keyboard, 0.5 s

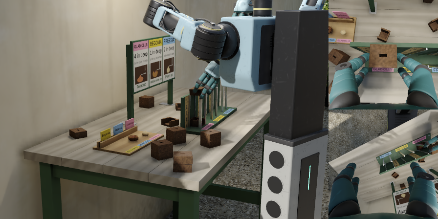R 337 128 1944, 0 100 0, -75 0 -66, 112, tips 19 -66 131, 19 66 131, -19 66 131, -19 -66 131. L 150 343 1725, -46 86 21, 41 0 91, 51, tips 19 33 131, 19 -34 131, -19 -43 131, -19 43 131. Base. Camera 498, 0 24 97, 100 0 0

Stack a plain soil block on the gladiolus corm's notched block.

L> d1 f8 i1 j3 x15
